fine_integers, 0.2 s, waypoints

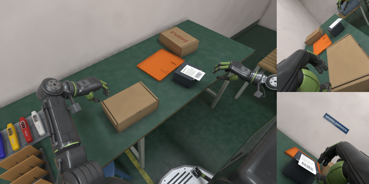R 363 -376 874, 71 17 -69, 67 16 73, 24, tips 15 28 124, 24 66 125, 6 67 125, -10 40 66, -21 39 60. L 581 163 907, 6 -26 -96, -10 96 -26, 28, tips 15 -25 124, 24 -68 126, 6 -68 126, -10 -40 66, -22 -39 60. Base. Camera 136 282 1445, 52 -37 -77, -61 -79 -3
36331,-37585,87410,15550,19663,8466,2369,1485,2758,12417,2376,6593,12518,603,6662,12527,-1007,4034,6620,-2095,3935,5976,58088,16343,90674,-1695,30648,-4090,2761,1496,-2532,12428,2389,-6784,12563,627,-6801,12551,-969,-3989,6637,-2158,-3920,6011,0,0,0

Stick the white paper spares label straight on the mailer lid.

38932,-36074,84362,15365,19274,8771,2420,1455,2696,12475,2416,6631,12542,601,6679,12534,-1017,4036,6617,-2060,3936,5990,58133,16354,90651,-1696,30654,-4096,2757,1547,-2554,12475,2405,-6791,12590,624,-6771,12519,-971,-3989,6645,-2143,-3922,6021,3,5,-2
